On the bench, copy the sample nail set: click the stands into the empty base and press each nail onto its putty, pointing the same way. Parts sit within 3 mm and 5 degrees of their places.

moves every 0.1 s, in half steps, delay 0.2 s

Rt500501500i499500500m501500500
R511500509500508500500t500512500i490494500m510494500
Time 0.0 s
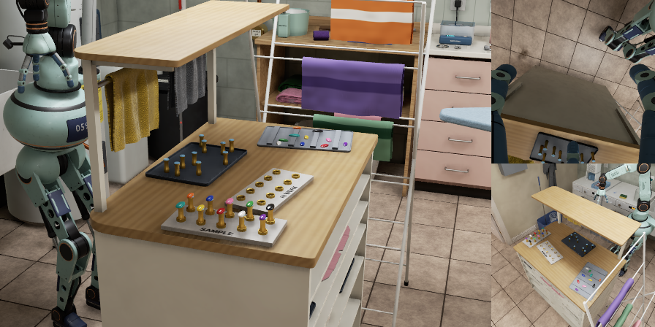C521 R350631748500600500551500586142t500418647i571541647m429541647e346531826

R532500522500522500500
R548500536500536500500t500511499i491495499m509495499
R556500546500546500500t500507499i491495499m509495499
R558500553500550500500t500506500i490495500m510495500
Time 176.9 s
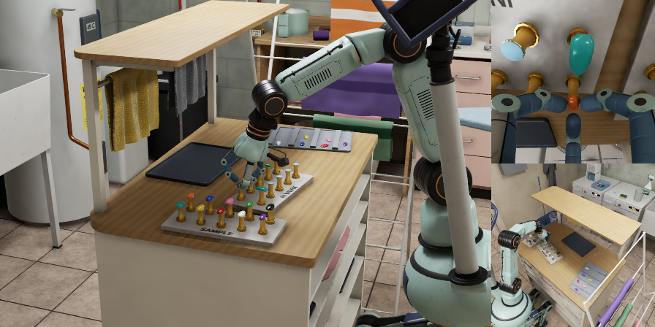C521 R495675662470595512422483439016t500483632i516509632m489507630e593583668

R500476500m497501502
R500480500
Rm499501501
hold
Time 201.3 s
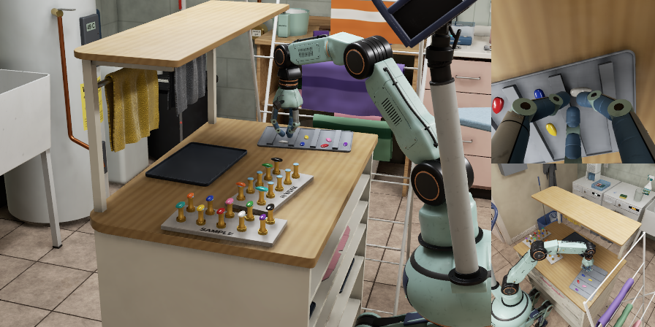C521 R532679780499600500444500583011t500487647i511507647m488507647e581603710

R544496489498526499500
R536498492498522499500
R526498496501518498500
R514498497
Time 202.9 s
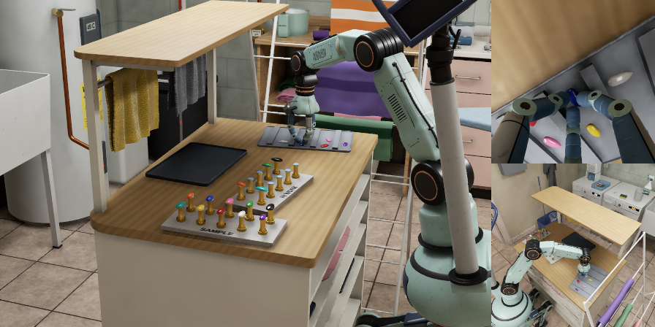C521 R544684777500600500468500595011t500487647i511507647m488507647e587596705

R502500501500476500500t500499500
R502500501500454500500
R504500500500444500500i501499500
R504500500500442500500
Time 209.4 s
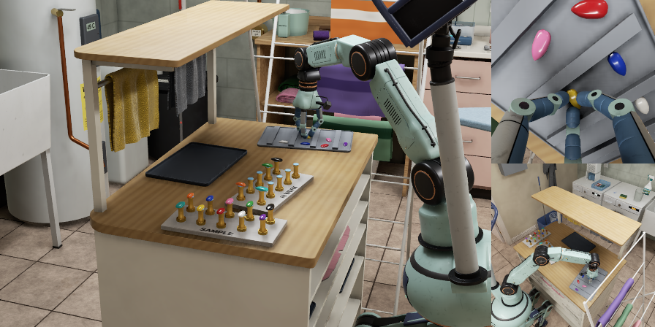C521 R548684795500600500403500475012t500486647i512507647m488507646e586606718

Ri502501500m501499499
R500496500
R500490500i502502500m500499499
R500482500
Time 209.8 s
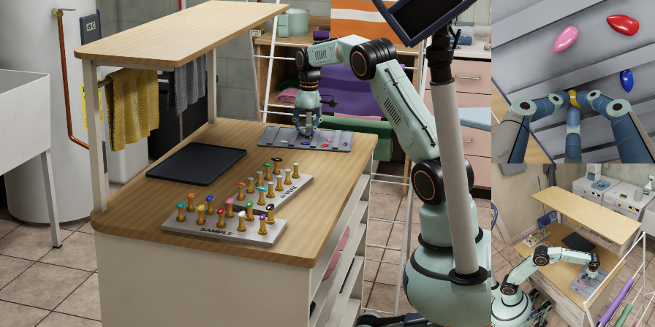C521 R549684795500600500413500450011t500487647i512506648m488507647e586606718

R502478501500504500500i499500499m499500500
R508480497500522500500
R514486493500542500500
R519492491500552500500i499499500
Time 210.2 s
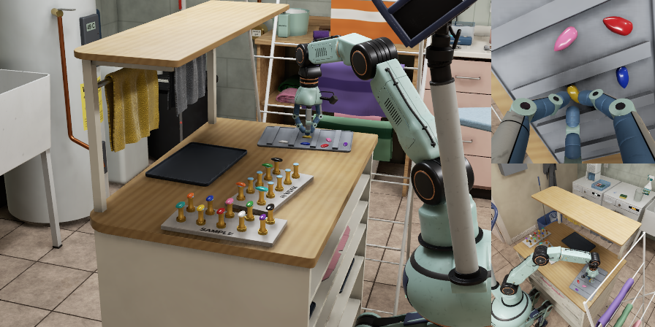C521 R549681795500600500413500452012t500487647i513508647m489506646e586605718

R522494490500560500500
R525496487500560500500
R528496486500562500500
R528498486500560500500
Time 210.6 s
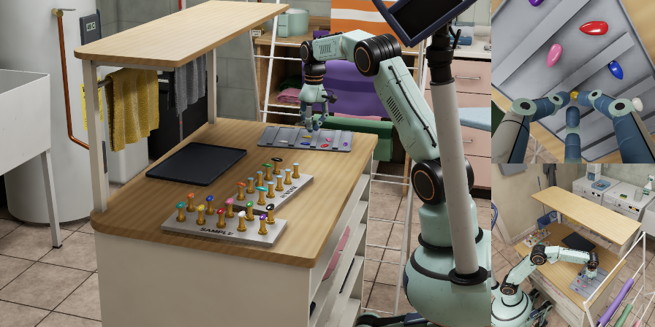C521 R553679793500600500401500487011t500487647i512507647m488506646e588602715

R530498487500562500500
R530500487498562499500
R528498486498560499500
R528498486500560500500
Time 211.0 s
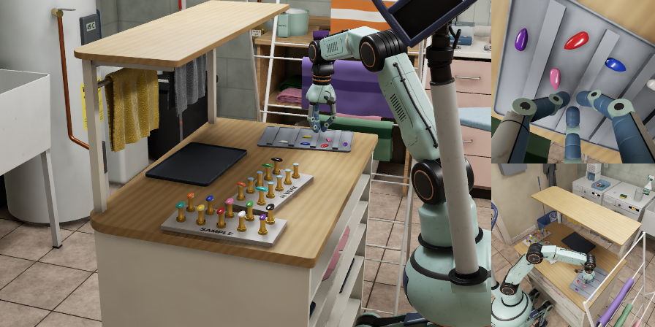C521 R559678790500600501406499533011t500487647i512507647m488506646e591598711

R523498488500554500500
R511498494500532500500
hold
R500500500
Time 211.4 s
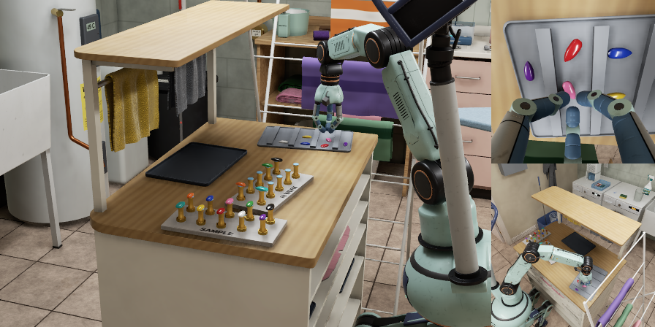C521 R565678787499600500426499567011t500487647i512507647m488506646e594595708

hold
R500502500500500500500
R500516500500502500500
R500530500
R500530500500502500500
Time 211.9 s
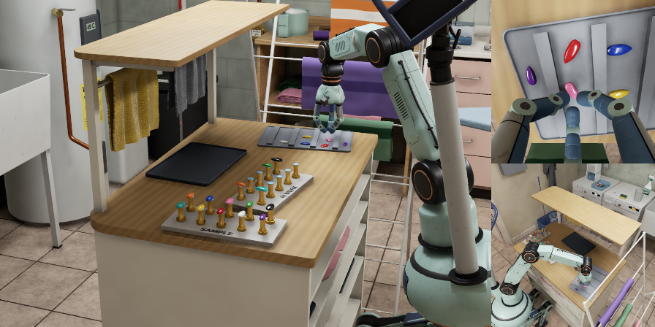C521 R566678787500600500433500574011t500487647i512507647m488506646e594594708

R501522498
R501512498
R500504500
R497502501t500499500m500501501
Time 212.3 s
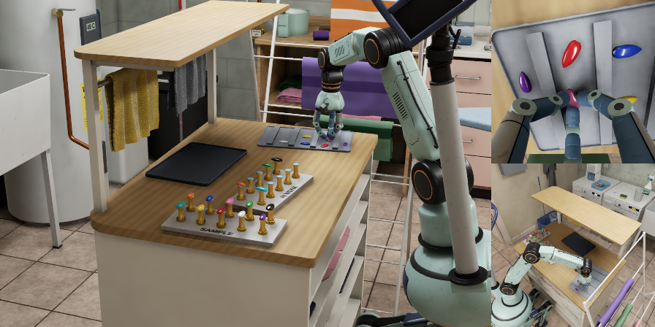C521 R566683787500600500434500575011t500487647i512507647m488506646e593595709

R495502502
R493500501
R493500501t500499500
R496494500
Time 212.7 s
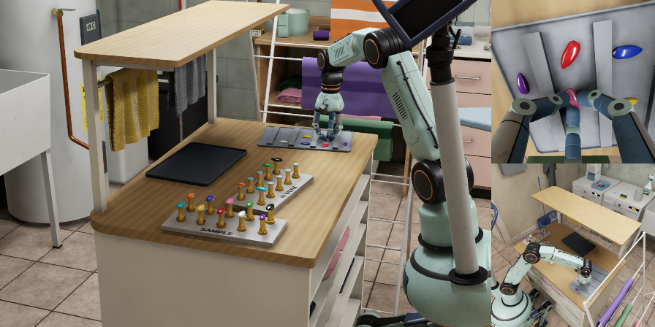C521 R565684787500600500434500575011t500487647i512507647m488507647e593596709

R500488500
R504490502
R506498502t500501500
R504508502
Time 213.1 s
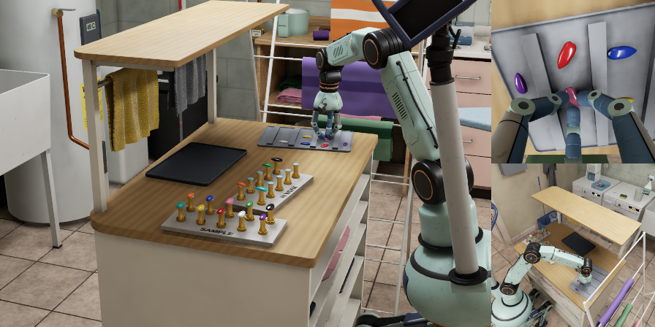C521 R564683787500600500434500575012t500486647i512507647m488507647e593596709

R502514501
R500512500
R500504500500496500500
R500502500500476500500i500500499
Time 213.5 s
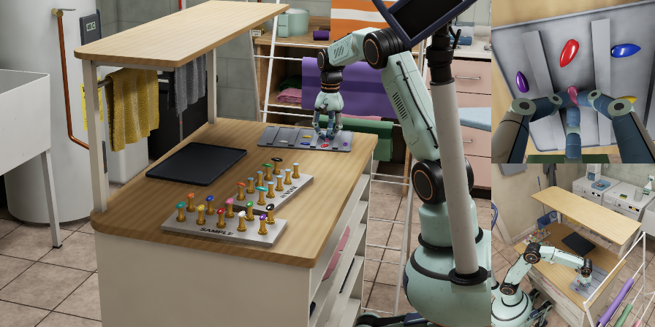C521 R565684787500600500434500575011t500486647i512507647m488507647e593596709

R499502502500454500500i501500499
R499502502500444500500
R497502501500442500500i502500500m500500499
R497500503500442500500t500499501i501500501
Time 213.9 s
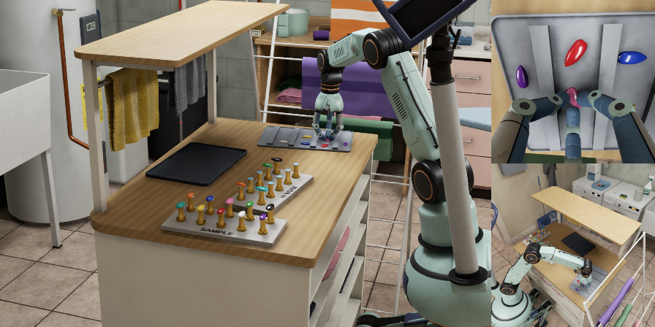C521 R565684788499600500421499562011t500487647i511507646m488507647e593596710

R498500504500442500500i500499500m499501499
R501500503500442500500t500501500i498498500
R502502501500442500500t500501499i498498500m500500501
R502502501500442500500i497499500
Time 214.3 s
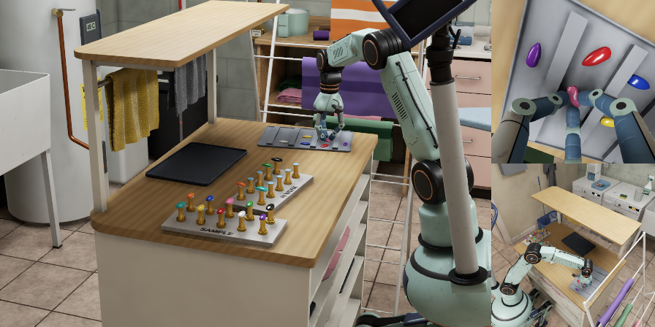C521 R564684788499600500404499527012t500486647i513507646m488507646e593596710

R502500501500442500500m501499500
R504500502500442500500i498500500m502499500
R504502502500446500500m503500499
R504502502500466500500i499501500m504500499
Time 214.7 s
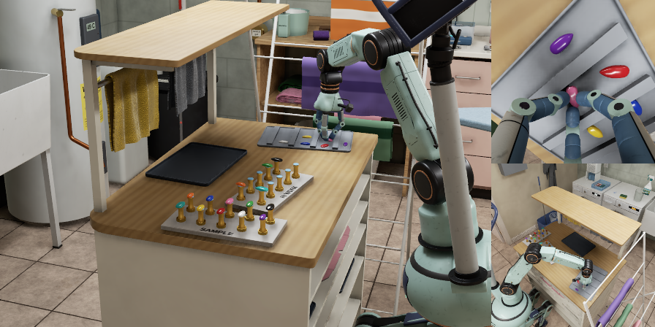C521 R565684788500600500401499483011t500487646i511506647m487507647e593597710

R502500501i500501499m505501498
R500496500i501501500m506501498
R500490500
R500482500m498499500
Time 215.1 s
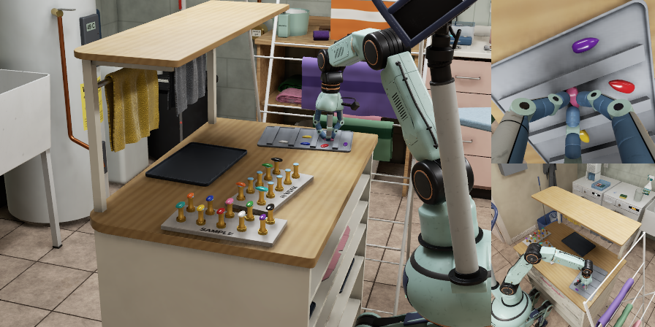C521 R566684789500600500412499453011t500487646i511507647m488507647e593597710

R500476500500504500500i500499500m496499501
R500480496500524500500
R497488492500548500500
R497494488500562500500
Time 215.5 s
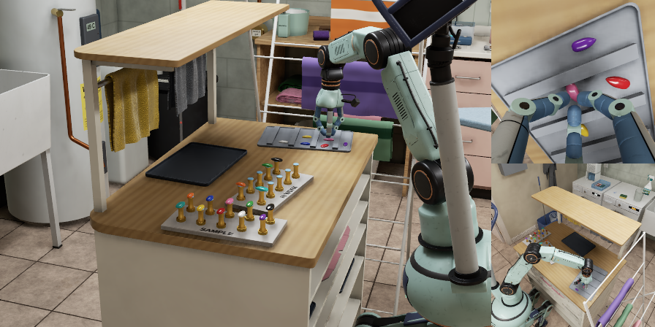C521 R566681788500600500411500455010t500487646i512507647m490507646e593596710

R497496488500570500500
R497496486500572500500
R496496485500570500500
R495498482500570500500
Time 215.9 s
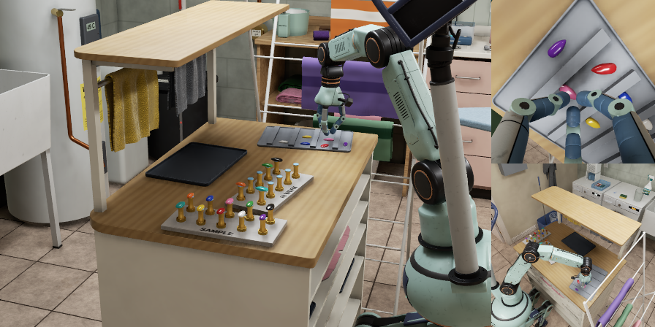C521 R565679787499600500400499490010t500487646i512506647m489507646e594594707

R495500481498570499500
R497498481498570499500
R497498481500570500500
R495498481500572500500
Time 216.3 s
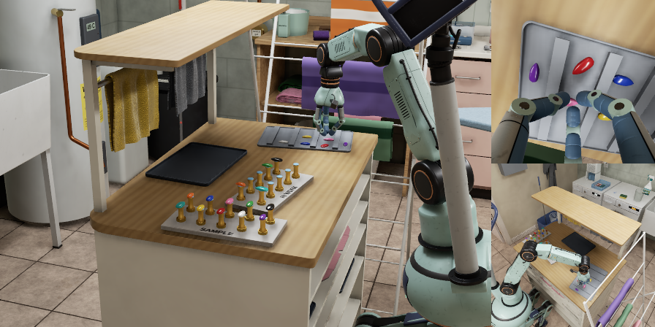C521 R564678782500600500413500549010t500487646i512506647m489507646e594593704

R495498481500570500500
R495500481500570500500
R495500481500570500500
R495498482500570500500
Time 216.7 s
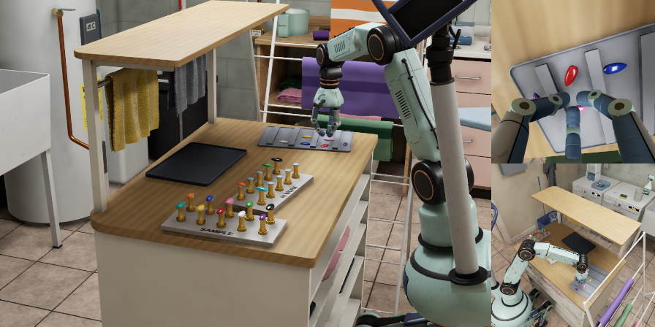C521 R563678778500600500450500587010t500487646i512506647m489507646e594591701

R496498483500572500500
R496498483500570500500
R498498484498566499500
R500500491500540500500
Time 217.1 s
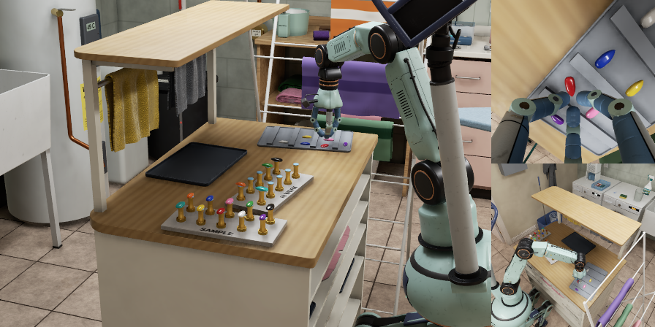C521 R562678774500600500501500600010t500487646i512506647m489507646e594589698

R499500497500514500500
hold
hold
R499512502
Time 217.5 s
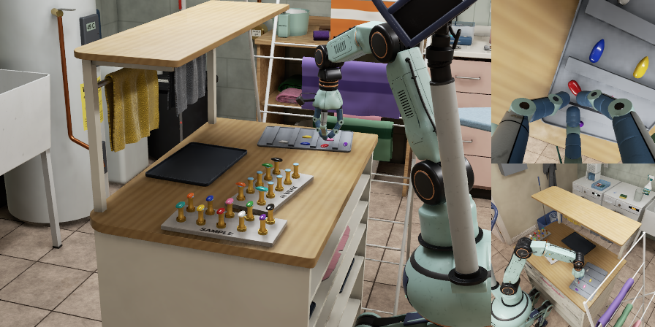C521 R562678772500600500533500594010t500487646i512506647m489507646e595589696

R499524502
R499526502
R500522500
R500518500
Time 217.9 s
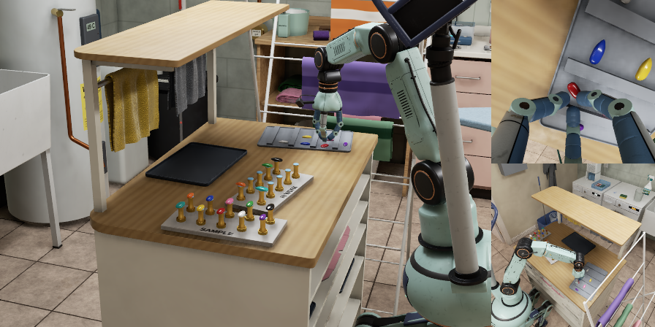C521 R562680772500600500533500595010t500487646i512506647m489507646e594589697

R500512500
R500506500
R500502500500496500500
R502502501500474500500t500499501i500501500
